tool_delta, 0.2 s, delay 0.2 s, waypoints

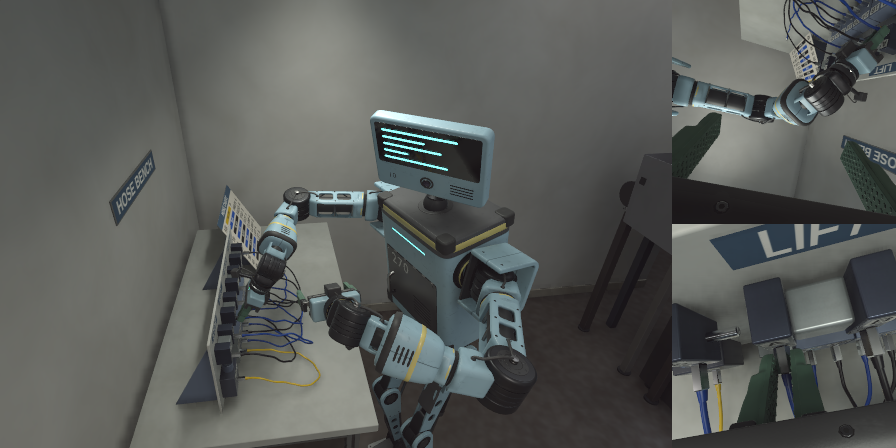R -295 889 988, -50 86 -8, -14 1 99, 13. L -26 634 795, -28 33 90, -96 0 -29, 110. Base. Camera 1085, 0 49 87, 100 -1 0

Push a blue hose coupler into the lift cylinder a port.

R500500500500500500511 L500500500500500500500 B500500500
